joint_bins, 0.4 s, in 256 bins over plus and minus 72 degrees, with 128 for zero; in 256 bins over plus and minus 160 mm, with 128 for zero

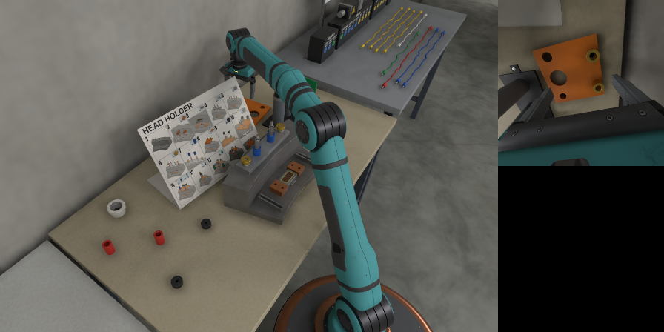R joints -5 34 60 0 86 57, 976 87 108, -1 0 -100, 78 63 0, 110. Base. Camera -211 488 949, 65 -24 -72, -35 -94 1

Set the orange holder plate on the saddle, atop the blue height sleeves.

128 129 132 128 123 127 255 128 128 128
